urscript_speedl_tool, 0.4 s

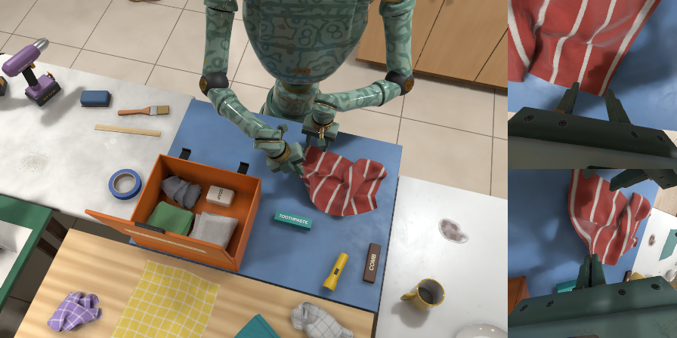R 120 1261 671, 50 87 -5, 86 -49 11, 2. L 189 1308 797, -3 100 -7, -94 0 34, 48. Base. Camera 1368, -2 88 48, 100 2 0

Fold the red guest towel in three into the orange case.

speedl(in_tool([0.000, 0.000, 0.000, 0.00, 0.00, 0.00]), a=5) # right
rq_move(255) # right
speedl(in_tool([-0.016, 0.012, 0.058, -0.01, -0.03, 0.13]), a=5) # left
rq_move(144) # left
set_base([0.000, 0.000, 0.000])
